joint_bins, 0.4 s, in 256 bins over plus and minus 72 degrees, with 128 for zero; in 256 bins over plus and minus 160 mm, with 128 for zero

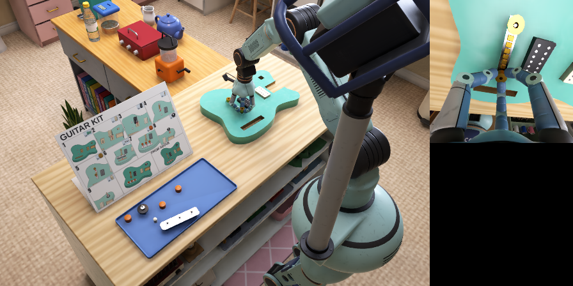R joints 13 44 94 1 38 97, 529 -121 74, 0 0 -100, -35 -94 0, 16, tips 0 -16 146, 13 7 147, -15 9 147. Torso joints 321. Base. Camera -225 743 1105, 49 -47 -74, -68 -73 1

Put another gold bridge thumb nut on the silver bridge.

128 128 128 128 128 213 2 128 128 128 128 128 128 128 128 128 128 128 128 128
